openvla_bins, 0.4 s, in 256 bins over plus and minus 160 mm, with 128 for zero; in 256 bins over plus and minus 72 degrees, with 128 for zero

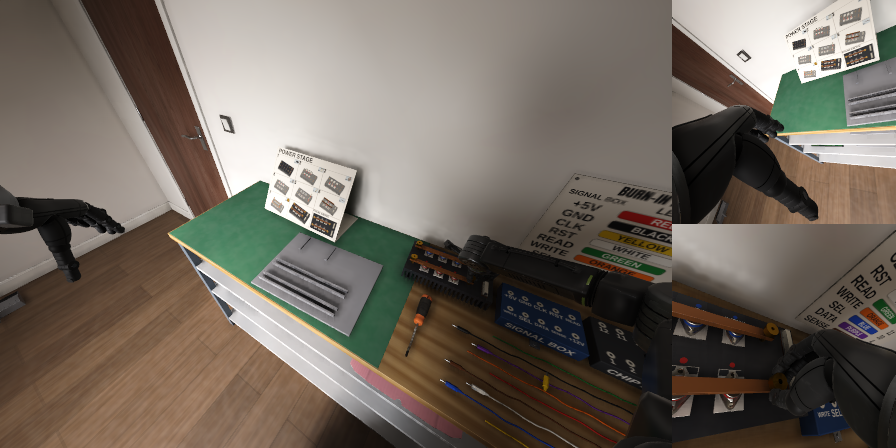R 426 168 699, 0 76 65, 90 -29 34, 12, tips 11 26 104, 20 52 105, 5 51 105, -9 36 47, -18 35 43. L -377 40 352, 0 76 65, 13 64 -75, 81, tips 13 10 103, 18 -89 104, 3 -90 105, -11 -90 102, -24 -88 86. Base. Camera 663, 0 -76 -65

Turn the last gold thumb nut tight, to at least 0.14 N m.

128 128 128 128 122 123 40 122 118 131 129 135 129 128 132 130 128 128 128 128 128 128 128 128 128 128 128 128 255 128 128 128 128 128 128 128 128 128 128 128 128 128 128 128 128 128 128
